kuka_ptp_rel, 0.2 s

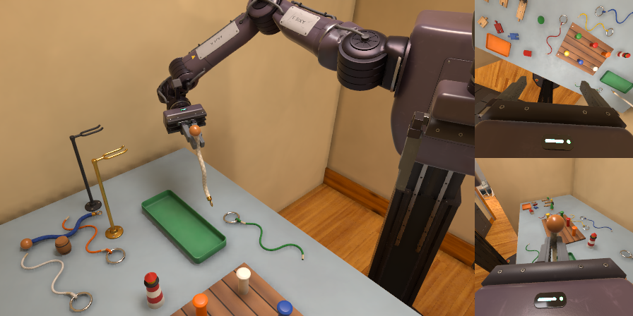R joints 65 121 -112 76 -22 95 26, 184 -585 1058, 57 76 -30, 80 -60 0, 11. L joints 162 -7 -137 89 -23 71 -159, 441 -51 1279, 0 0 -100, 0 -100 0, 110. Torso joints 799. Base. Camera 833 -141 1537, -74 -37 -56, -45 89 0

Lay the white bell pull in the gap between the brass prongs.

R: PTP_REL {A1 11.47, A2 0.52, A3 -6.09, A4 -5.68, A5 -3.46, A6 1.32, A7 1.13}
R: GRIP(0.0)
